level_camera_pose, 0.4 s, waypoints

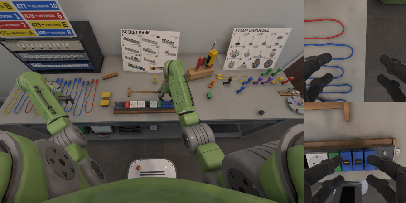R 95 680 411, -1 100 0, 100 1 0, 37, tips 19 -27 147, 18 26 147, -18 26 147, -18 -26 147. L -498 672 326, 0 100 0, -1 0 -100, 74, tips 18 45 146, 18 -45 147, -18 -45 147, -18 45 147. Base. Camera 797, 0 87 49, 100 0 0
R524670353499600500600501500037t500500500i500500500m500500500r500500500 L375668331500600500499500400074t500500500i500500500m500500500r500500500 B500500500

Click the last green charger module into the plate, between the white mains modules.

R559668362500600500600500495039t500499500i500502500m500501500r500499500 L376668332500600500499500400074t500499500i500501500
